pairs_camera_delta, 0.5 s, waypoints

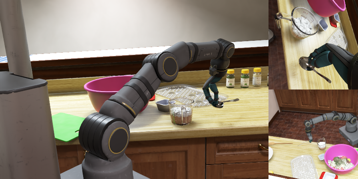R 318 51 1072, 32 95 2, -49 15 86, 0, tips 13 35 104, 21 44 105, 4 45 105. Camera 414, -6 -97 -25

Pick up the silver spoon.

position x=-33 y=-25 z=-10 rotation rx=-5.0 ry=+22.9 rz=+15.2 thumb thumb_x=+2 thumb_y=+16 thumb_z=-7 index index_x=-4 index_y=-10 index_z=-4 middle middle_x=+0 middle_y=-10 middle_z=-5
